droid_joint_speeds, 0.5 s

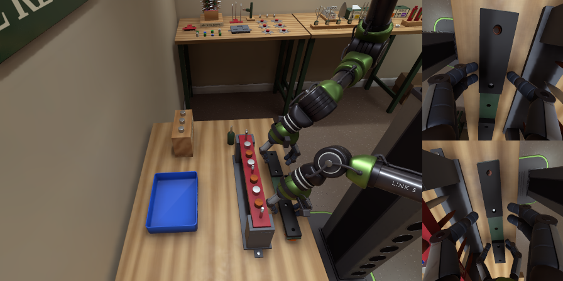R joints -46 -25 115 -31 -64 -126, 303 -63 87, 0 0 -100, -100 2 0, 51, tips 0 -34 145, 12 34 146, -12 34 146. L joints -40 -26 107 -32 -53 -125, 301 93 30, 0 0 -100, 100 2 0, 50, tips 0 34 145, 12 -33 146, -12 -33 146. Torso joints 809. Base. Camera 513 455 684, 2 -72 -69, -100 1 -3

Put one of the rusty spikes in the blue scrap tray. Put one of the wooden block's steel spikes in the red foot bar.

[0.29, 0.18, 0.36, 0.09, -0.44, -0.34, 0.59, 0.000, 0.000, 0.000, 0.000, 0.000, 0.000, 0.000, 0.000, 0.000, 0.00, -0.02, 0.10, 0.03, -0.07, -0.05, 0.59, 0.000, 0.000, 0.000, 0.000, 0.000, 0.000, 0.000, 0.000, 0.000, 0.000, 0.000, 0.000, 0.000]
